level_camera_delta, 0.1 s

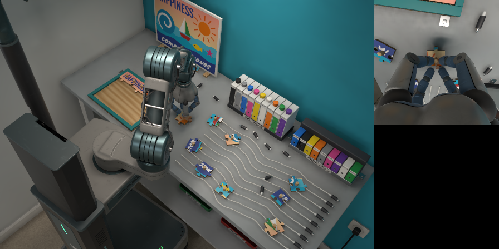R -7 1213 1069, 0 100 0, 99 0 15, 21, tips 0 -20 157, 20 0 157, 0 20 157, -21 0 157. Base. Camera 1270, 0 77 63, 100 -1 0

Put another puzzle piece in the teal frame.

R500516500500500500497t500502499i496500499m500497499r504500499 B500500500
